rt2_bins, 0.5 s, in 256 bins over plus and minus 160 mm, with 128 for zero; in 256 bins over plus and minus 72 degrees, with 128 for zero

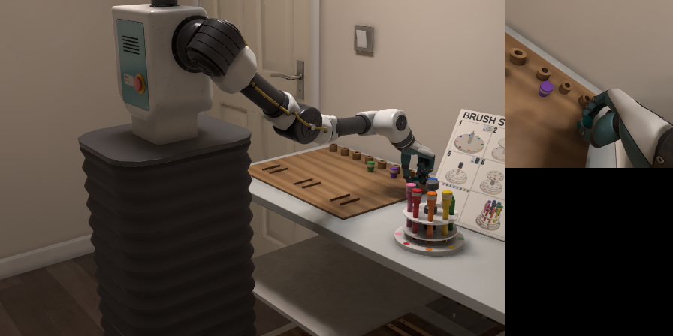R 683 -176 38, 4 -1 -100, 99 -10 4, 20, tips 16 28 124, 24 64 125, 7 63 125, -10 40 66, -22 39 59. Base. Camera -726 -1359 691, 54 78 -32, 81 -58 -3

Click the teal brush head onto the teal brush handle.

0 116 118 156 128 128 132 247 128 136 126 127 124 127 128 124 127 128 128 128 129 128 127 128 128 128
